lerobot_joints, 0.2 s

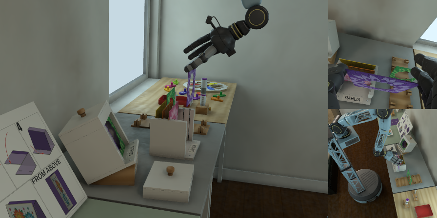R joints 44 62 -9 136 -27 -73 79, 477 -370 324, 74 -29 -60, -26 -95 14, 130, tips 0 -83 177, 30 72 180, 0 70 180, -30 88 176. Torso joints 854. Camera 766 1013 533, -13 -95 -27, -99 13 4
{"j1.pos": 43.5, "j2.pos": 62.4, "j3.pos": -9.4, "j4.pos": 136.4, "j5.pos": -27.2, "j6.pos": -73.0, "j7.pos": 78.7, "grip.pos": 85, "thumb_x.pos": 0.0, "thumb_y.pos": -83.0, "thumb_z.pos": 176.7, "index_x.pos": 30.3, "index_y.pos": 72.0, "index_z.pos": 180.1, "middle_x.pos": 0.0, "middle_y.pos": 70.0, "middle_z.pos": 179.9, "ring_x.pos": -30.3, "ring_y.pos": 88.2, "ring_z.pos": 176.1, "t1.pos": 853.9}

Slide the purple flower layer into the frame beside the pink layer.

{"j1.pos": 39.6, "j2.pos": 62.7, "j3.pos": -5.9, "j4.pos": 137.7, "j5.pos": -20.7, "j6.pos": -73.8, "j7.pos": 77.3, "grip.pos": 75, "thumb_x.pos": 0.0, "thumb_y.pos": -70.4, "thumb_z.pos": 180.3, "index_x.pos": 30.3, "index_y.pos": 71.8, "index_z.pos": 180.2, "middle_x.pos": 0.0, "middle_y.pos": 70.4, "middle_z.pos": 180.0, "ring_x.pos": -30.3, "ring_y.pos": 68.3, "ring_z.pos": 181.1, "t1.pos": 853.7}
